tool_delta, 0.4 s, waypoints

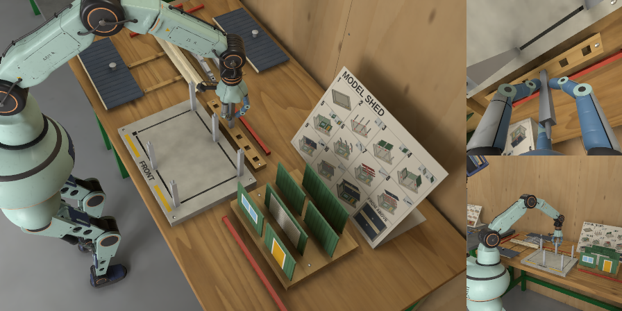R 0 1150 1001, 0 100 0, 50 0 87, 17, tips 0 -15 147, 15 9 146, -15 8 147. Base. Camera 1218, 0 81 59, 100 0 0

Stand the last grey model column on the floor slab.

R500500500500500500483t500507498i494497498m506496497
